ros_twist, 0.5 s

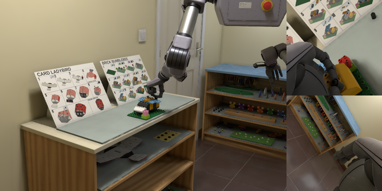R 377 -259 972, 3 -31 -95, 96 -24 11, 96, tips 15 -12 123, 26 105 124, 5 106 125, -16 106 122, -40 102 103. L 234 417 894, 2 1 -100, -53 -85 -2, 3, tips 15 -33 108, 22 -58 109, 5 -45 63, -12 -43 55, -28 -40 51. Base. Camera -1499 333 1361, 96 8 -25, 9 -100 1

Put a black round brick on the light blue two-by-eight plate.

right_twist: {linear: {x: 0.000, y: 0.000, z: 0.000}, angular: {x: 0.00, y: 0.00, z: 0.00}}
right_gripper: {position: 0.096}
right_thumb: {thumb_x: 0.000, thumb_y: 0.000, thumb_z: 0.000}
right_index: {index_x: 0.000, index_y: 0.000, index_z: 0.000}
right_middle: {middle_x: 0.000, middle_y: 0.000, middle_z: 0.000}
right_ring: {ring_x: 0.000, ring_y: 0.000, ring_z: 0.000}
right_little: {little_x: 0.000, little_y: 0.000, little_z: 0.000}
left_twist: {linear: {x: -0.001, y: -0.001, z: -0.018}, angular: {x: 0.00, y: 0.00, z: 0.00}}
left_gripper: {position: 0.000}
left_thumb: {thumb_x: 0.000, thumb_y: 0.000, thumb_z: 0.000}
left_index: {index_x: 0.000, index_y: 0.000, index_z: 0.000}
left_middle: {middle_x: 0.000, middle_y: 0.000, middle_z: 0.000}
left_ring: {ring_x: 0.000, ring_y: 0.000, ring_z: 0.000}
left_little: {little_x: 0.000, little_y: 0.000, little_z: 0.000}
cmd_vel: {linear: {x: 0.000, y: 0.000}, angular: {z: 0.000}}
